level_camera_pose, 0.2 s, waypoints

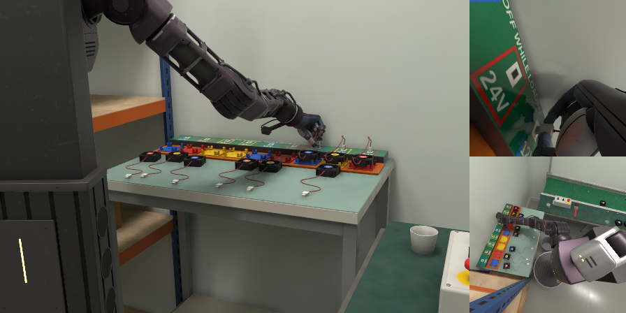R 238 347 1431, 59 79 -19, 44 -11 89, 4, tips 14 26 90, 15 48 93, 5 38 53, -8 36 47, -18 35 43. Base. Camera 379, -1 25 97, 100 3 0
R560587608559579481544489589004t500500500i500500500m500500500r500500500l500500500 B500500500

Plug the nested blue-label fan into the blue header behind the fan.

R559587608559579481544489589000t502506498i502492496m500500501l501500501
